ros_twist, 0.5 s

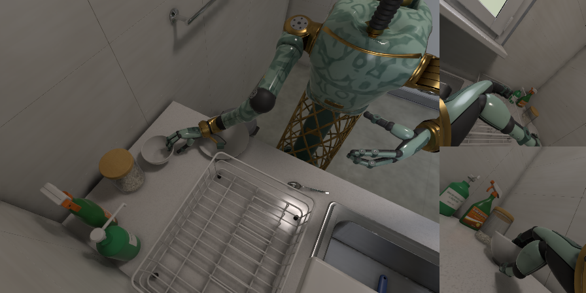R 465 -417 35, 66 -36 -66, 41 -57 71, 27, tips 12 20 105, 18 60 106, 3 59 105. L 366 59 354, 1 -99 -11, -99 -3 14, 81, tips 13 10 103, 18 -89 104, 3 -89 105. Camera 735 -46 751, -43 -28 -86, -51 86 -2

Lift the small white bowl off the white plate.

right_twist: {linear: {x: 0.000, y: 0.000, z: 0.000}, angular: {x: 0.00, y: 0.00, z: 0.00}}
right_gripper: {position: 0.009}
right_thumb: {thumb_x: 0.000, thumb_y: 0.023, thumb_z: 0.000}
right_index: {index_x: 0.000, index_y: -0.011, index_z: -0.001}
right_middle: {middle_x: 0.000, middle_y: -0.019, middle_z: 0.001}
left_twist: {linear: {x: 0.000, y: 0.000, z: 0.000}, angular: {x: 0.00, y: 0.00, z: 0.00}}
left_gripper: {position: 0.081}
left_thumb: {thumb_x: 0.000, thumb_y: 0.000, thumb_z: 0.000}
left_index: {index_x: 0.000, index_y: 0.000, index_z: 0.000}
left_middle: {middle_x: 0.000, middle_y: 0.000, middle_z: 0.000}
